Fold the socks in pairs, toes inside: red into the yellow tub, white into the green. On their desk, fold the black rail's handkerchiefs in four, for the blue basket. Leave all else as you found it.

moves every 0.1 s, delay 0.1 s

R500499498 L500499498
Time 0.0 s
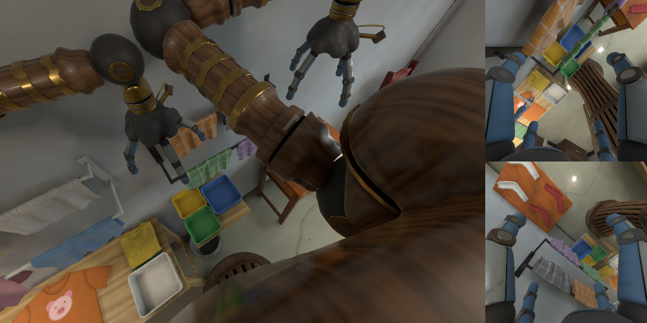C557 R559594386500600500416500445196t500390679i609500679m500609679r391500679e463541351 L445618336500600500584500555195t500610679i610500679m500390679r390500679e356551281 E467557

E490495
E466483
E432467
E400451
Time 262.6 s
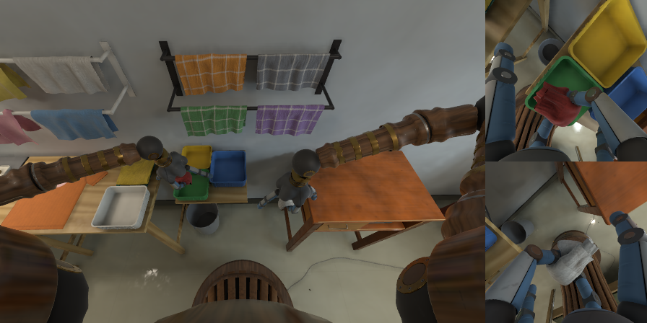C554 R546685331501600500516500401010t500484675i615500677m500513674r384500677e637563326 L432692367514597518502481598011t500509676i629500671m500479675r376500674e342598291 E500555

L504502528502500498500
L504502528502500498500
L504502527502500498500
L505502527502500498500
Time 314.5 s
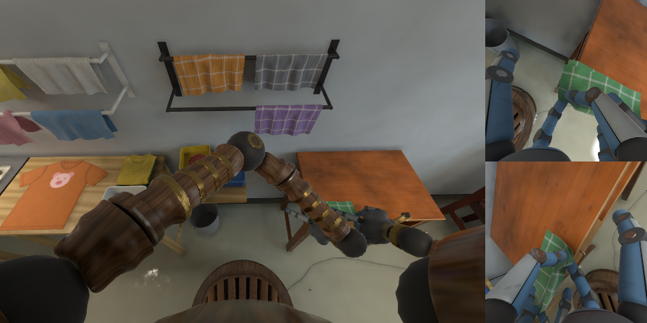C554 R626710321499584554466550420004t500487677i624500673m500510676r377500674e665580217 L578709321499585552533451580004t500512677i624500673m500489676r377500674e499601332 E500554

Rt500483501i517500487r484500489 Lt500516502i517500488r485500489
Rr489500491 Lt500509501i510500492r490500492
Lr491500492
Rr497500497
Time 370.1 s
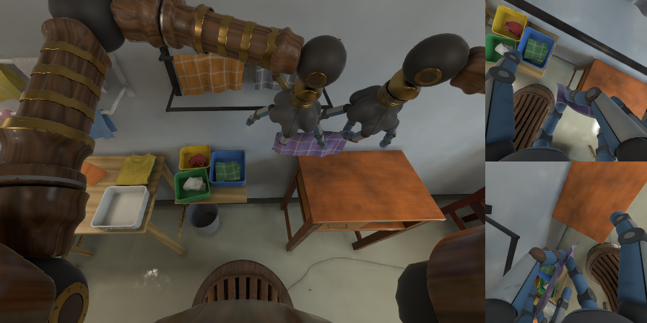C555 R583612357499595531467530410000t500486678i616500677m502505679r385500677e665540269 L534612357499595532533470590000t500510677i616500677m499491676r373500673e432533353 E500555

R524537499503500500500 L524536499503500499500
R524536499e507524480 L523537499503501499500
R524536500503500499500e504516482 L522537500503501500500
R523535500e505517481 L522536500
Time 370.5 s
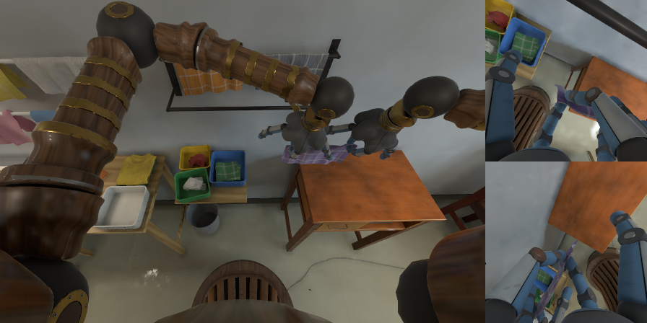C554 R594628357499594535467532411000t500486678i616500677m502505679r385500677e668552260 L544628357499594535533467588000t500510677i616500677m499491676r373500673e445542355 E500555

R522534499503500500500e503524481 L523534500502500499500
R522534499e503526481 L523534500503500499500
R523533500502501500500e502524484 L522533500
R522531500502501499500 L522531500502500499500
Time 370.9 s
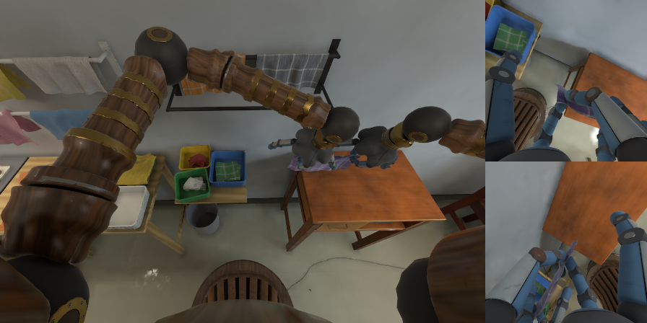C554 R604644358499593538467535412000t500486678i616500677m502505679r385500677e670561251 L555644358499592538534465587000t500510677i616500677m499491676r373500673e458551355 E500554

R521530500502500499500 L521531500502500499500
R521530500502500500500 L520530500502500499500
R520529501502500500500 L519528501502501499500
R519527501502500499500 L519528501502501499500
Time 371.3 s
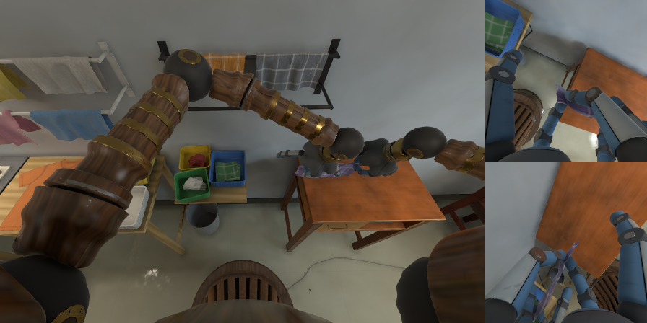C554 R614658358499592540467537413000t500486678i616500677m502505679r385500677e670570245 L565658358499592540533462587000t500510677i616500677m499491676r373500673e469561353 E500554

R518526500502500499500 L518527501502500499500
R518525501502501500500 L518525501502500499500
R517523501502501500500 L516523500
R516522500 L515522500502500500500
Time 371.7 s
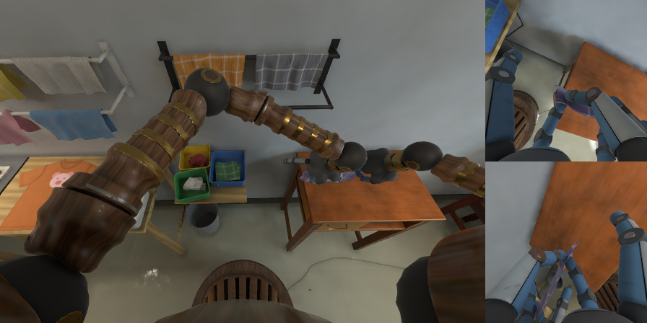C554 R623671359499591542467540414000t500486678i616500677m502505679r385500677e669577240 L573670359499591542533460586000t500510677i616500677m499491676r373500673e478570350 E500554

R510515500 L510515500
R504506499 L504506499
hold
R498498499501500500500
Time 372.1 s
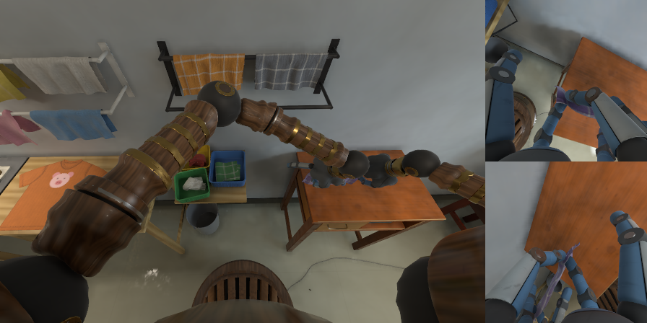C554 R628678360499590543467540415000t500486678i616500677m502505679r385500677e668581239 L578677360499590544533459585000t500510677i616500677m499491676r373500673e483575347 E500555

hold
hold
L500499499
hold
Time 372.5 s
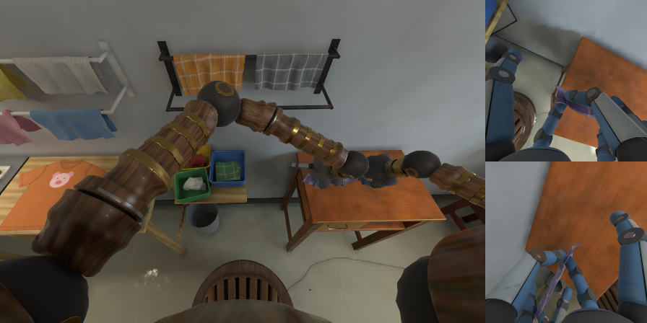C554 R628677360499590544467541415000t500486678i616500677m502505679r385500677e668581238 L578677360499590544533459585000t500510677i616500677m499491676r373500673e483575347 E500554

hold
hold
R499500499 L499500499
R499506498 L499507499501500499500
R499514497501500500500 L500515498
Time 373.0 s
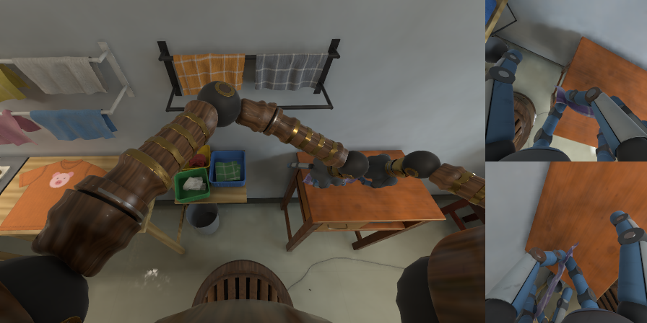C554 R628678360499590544467541415000t500486678i616500677m502505679r385500677e668581238 L578678360499590544533459585000t500510677i616500677m499491676r373500673e484575347 E500555

R499518496 L500519496
R500519494501500500500 L500518495501501500500
R500518492 L500518493
R499517490501500499500 L499518491501500499500
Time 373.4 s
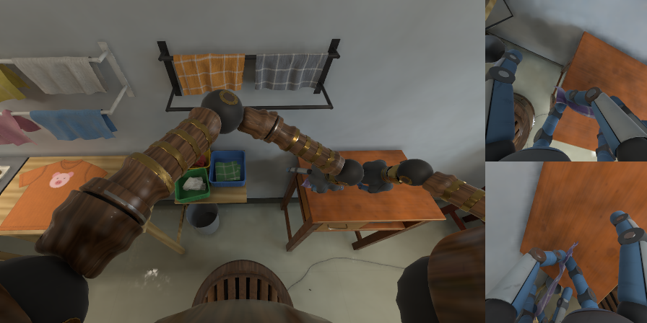C554 R628686358499589545467542416000t500486678i616500677m502505679r385500677e667587237 L579686359500589545534458584000t500510677i616500677m499491676r373500673e485579346 E500554

R499516487502500499500 L499517488
R499516483 L499516483501500500500
R499515479501500500500e498502484 L500514478502500500500
R499514476e501491489 L500513476
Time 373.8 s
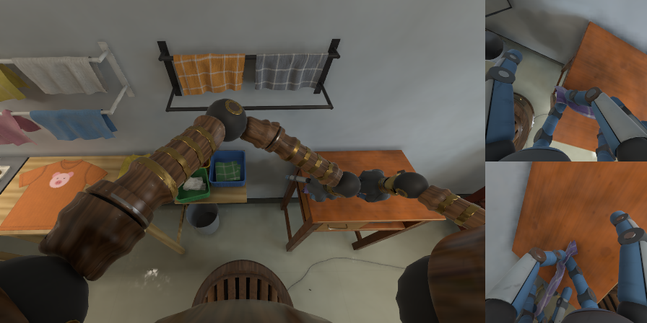C554 R628694352500589546467544416000t500486678i616500677m502505679r385500677e665592231 L579694353500589546533457584000t500510677i616500677m499491676r373500673e487585344 E500555

R500512475501500500500e502486491 L499514475501500500500
R499512476e502488490 L499513475501500500500
R500512476501500500500e501489490 L499511476501500500500
R499511475501500500500e500491489 L499511476502500500500
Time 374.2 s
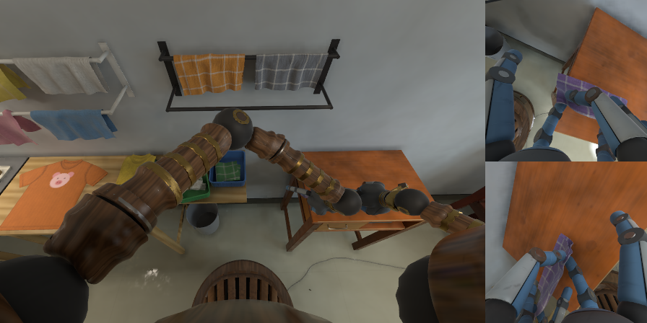C554 R628700342500588548467545417000t500486678i616500677m502505679r385500677e665589225 L579700343500588548533455583000t500510677i616500677m499491676r373500673e491589341 E500555

R499510475502500500500e498495486 L500510475
R500509476e500491490 L499509476502500500500
R500507477501500501500e502484497 L499508477
R499507478501500501500e503483500 L499508478501500500500
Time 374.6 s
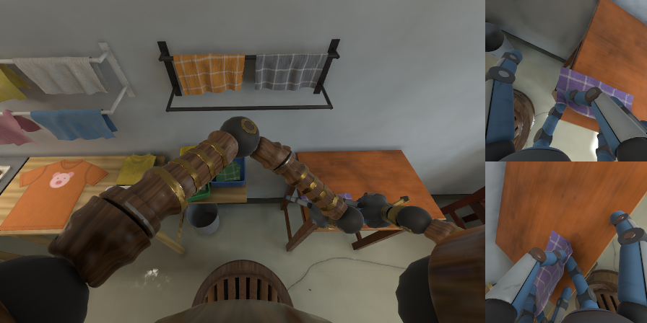C554 R628705332500587550467547418000t500486678i616500677m502505679r385500677e665586219 L579705333500586550533453581000t500510677i616500677m499491676r373500673e496593337 E500555

R500507478501500500500e503484501 L500506479501500500500
R500506479501500500500e502486502 L500506479502500500500
R500505482502500500500e502488502 L500506481502500500500
R499506484e502491502 L499506484502500500500
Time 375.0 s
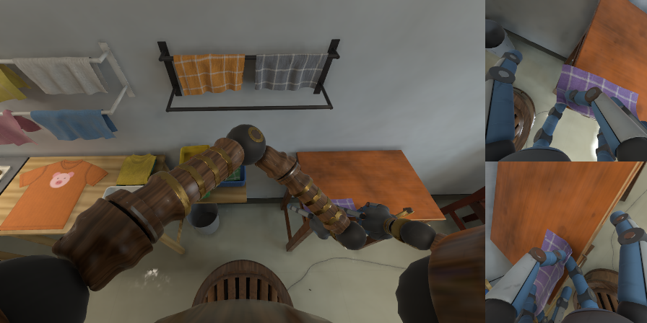C554 R629708323499586552466549419000t500486678i616500677m502505679r385500677e665579217 L579708324500585552533451580000t500510677i616500677m499491676r373500673e500596333 E500554

R499504490e501496503 L498504491
Re501498503
Re501499504 L499499499
hold
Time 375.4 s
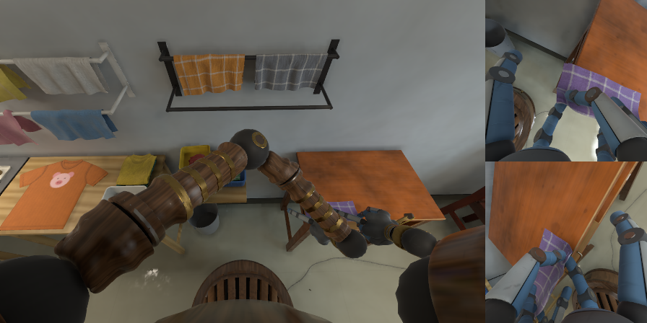C554 R628710320499585553466549420000t500486678i616500677m502505679r385500677e665577218 L579710321500585553533450580000t500510677i616500677m499491676r373500673e502598331 E500555

R499499499
hold
R499499499501500500500
hold
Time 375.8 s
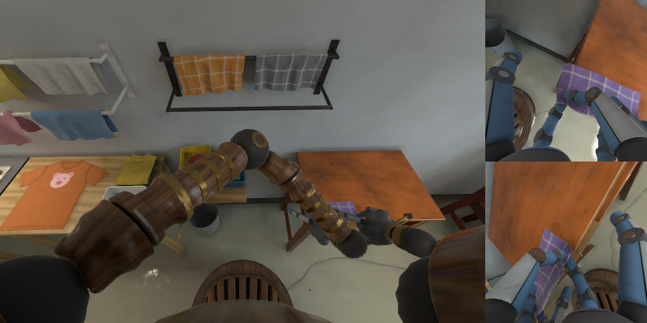C554 R628710320499585553466549420000t500486678i616500677m502505679r385500677e666577218 L579710321500585553533450580000t500510677i616500677m499491676r373500673e502598331 E500555

Rm498489493r499500500 Lm501506496r497500498
Rt500498498i509500496m498501497r490500496 Lt500504500i509500495m501497499r495500496
Rt500484500i517500491m498521500r480500489 Lt500517502i517500491m501482502r486500490
Rt500477501i522500487m498530501r474500483 Lt500527503i522500487m501473503r487500491
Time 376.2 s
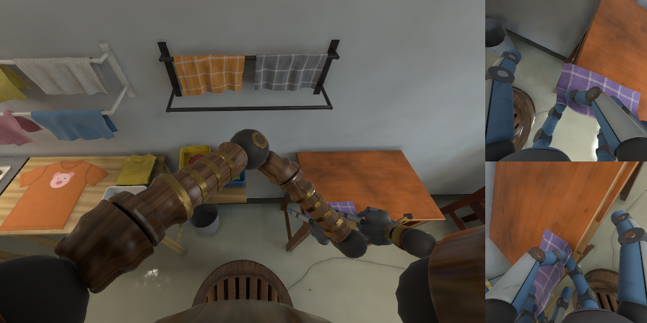C554 R628710320499585553466550420001t500485677i620500675m501506677r379500675e665578217 L579710321500585553533450580002t500512677i620500675m500490675r373500672e502598331 E500554

Ri516500489m499525502r478500485 Lt500521501i520500487m500475503r488500491
Rt500488501i515500489m500521501r487500490 Lt500512500i514500489r495500496
Li509500493r492500493
Rt500497500
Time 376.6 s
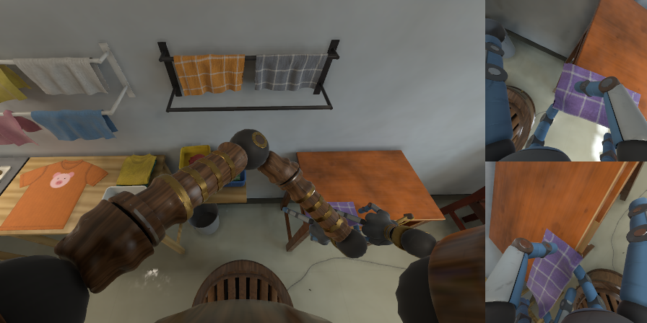C554 R628710320499585553466550420053t500462679i642500661m500535678r355500658e665578217 L579710321500585553533450580053t500537679i643500661m500464678r360500663e502598331 E500554

Rr498500498
Ri501500499
hold
hold
R499496498499500499500 L499497498
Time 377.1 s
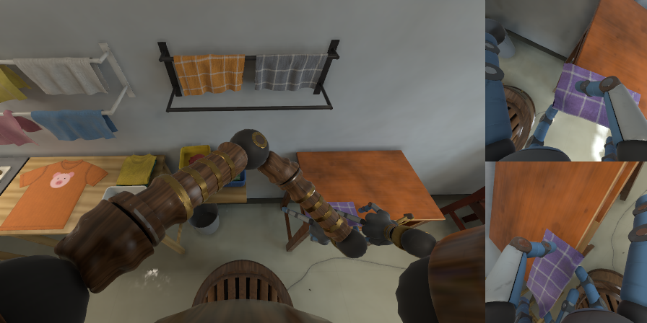C554 R628710320499585553466550420060t500460679i646500658m500540679r356500659e665578217 L579710321500585553533450580055t500537679i646500658m500463678r354500657e502598331 E500554

R499487496496500499500 L499488494498500500500
R498478495493499499500 L498478491496500500500
R497473498492500499500 L495472493495500500500
R496472502492500500500 L491471496496500501500
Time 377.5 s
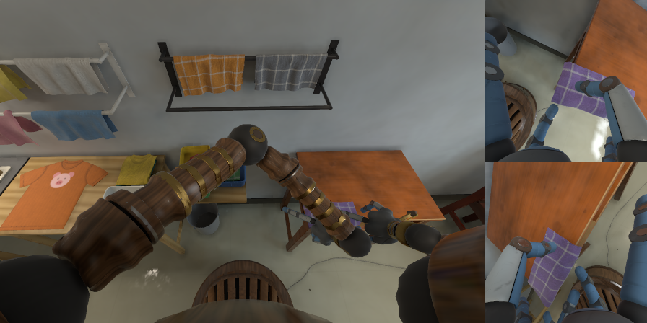C554 R628704319500588547467544417060t500460679i646500658m500540679r356500659e667569223 L578704318500587550533453582055t500537679i646500658m500463678r354500657e501596333 E500555

R496473504493500500500 L487469498497500500500
R496474505493500500500 L483468498496500500500
R495479504494501499500 L482467500e484479515
R495485504496503499500 L481468501498499501500e486478513
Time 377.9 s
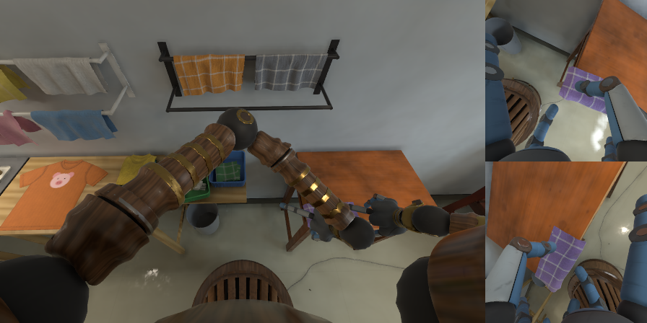C554 R627693320501593538467536413060t500460679i646500658m500540679r356500659e669550238 L573690317500589545534458584055t500537679i646500658m500463678r354500657e494588339 E500555

R494489503499505498500 L480468503498499501500
R494490504500506497500 L478467505
R492491504501507497500 L476466507499500500500
R491492504501508497500 L475466510499500500500
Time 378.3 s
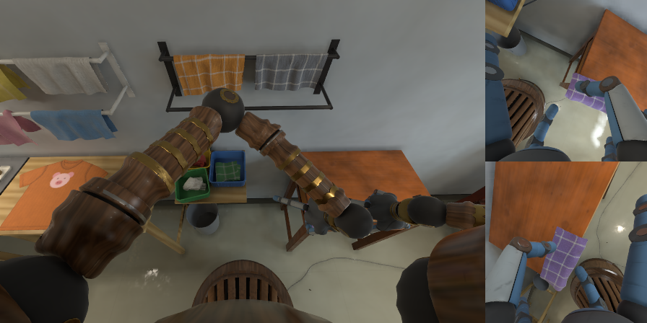C554 R625688322506593535461535415060t500460679i646500658m500540679r356500659e668546244 L564676319500590543533459585055t500537679i646500658m500463678r354500657e486578346 E500555

R490493504501508497500 L473467512
R489494504502508496500 L473467513499500501500
R489496503502508496500 L474468513
R488497503501508496500 L475468513499499501500
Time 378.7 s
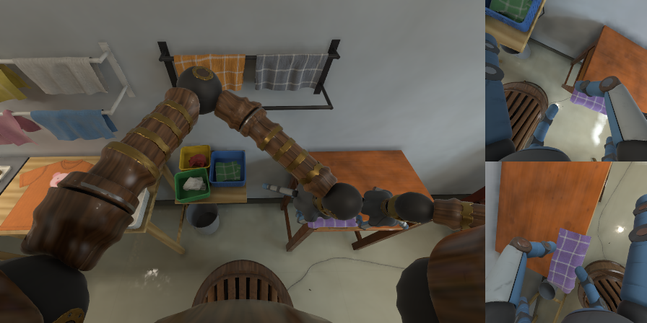C554 R621685324515592536452539421060t500460679i646500658m500540679r356500659e669552244 L553661325501591542534461586055t500537679i646500658m500463678r354500657e473568352 E500554

R485498502502509496500 L476469512
R482500502504511495500 L478470512
R478502501506512494500 L479471511
R474503501506513494500 L480472511501500501500
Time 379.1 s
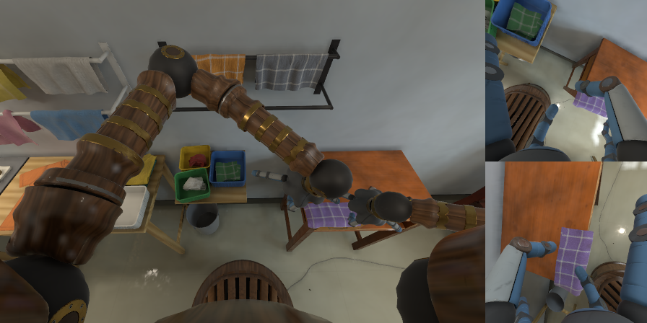C554 R615685325526589537444545431060t500460679i646500658m500540679r356500659e670565249 L543648330500591541534462586055t500537679i646500658m500463678r354500657e459559355 E500555

R470504501506513494500 L481473512
R467505501506513493500 L481474512501500500500
R465506501506512493500e477568536 L481475512
R465507501506512493500e471567535 L481476511
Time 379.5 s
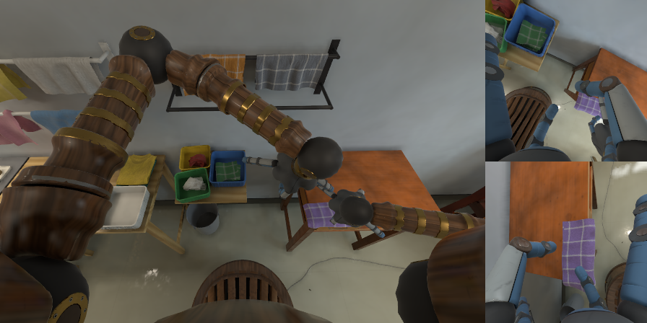C554 R603687326541583538436556447060t500460679i646500658m500540679r356500659e666591260 L535636336500591542534460585055t500537679i646500658m500463678r354500657e448550356 E500554

R465507501505512494500e465564534 L483476511501499501500
R467508500505511495500e465550536 L485477510
R476508499503508496500e474514553 L489484507501500500500
R485506498501505497500e482478570 L492490504
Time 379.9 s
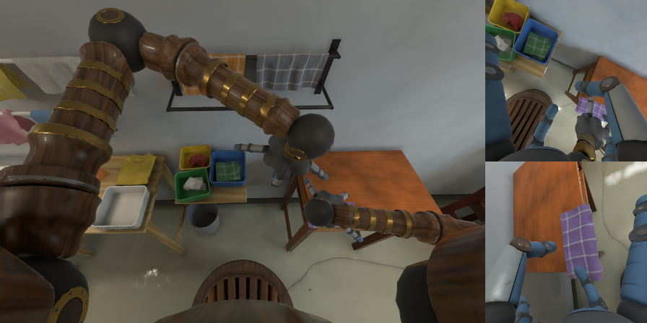C554 R590690326553577536433564463060t500460679i646500658m500540679r356500659e653617274 L529626341500590543533460585055t500537679i646500658m500463678r354500657e438543356 E500554

R491502501502504498500e482462574 L494493503
R493500502502504498500e480468561 L495492503
R492501501501504498500e479482544 L495492502
R491501500501503498500e479488535 L494492501501500500500
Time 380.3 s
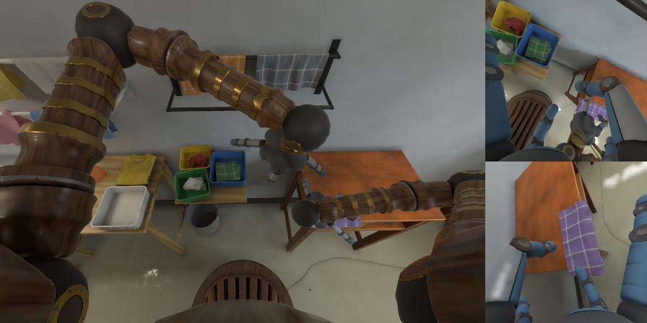C555 R586691327558573535433568469060t500460679i646500658m500540679r356500659e644607302 L527623343500590543534460585055t500537679i646500658m500463678r354500657e434541354 E500554

R488504500501505498500e472488540 L492490503
R484508501502507497500e460489548 L489485506501500500500
R480511502503508496500e452495547 L487483508
R479515502504509496500e450502539 L486481509501500500500
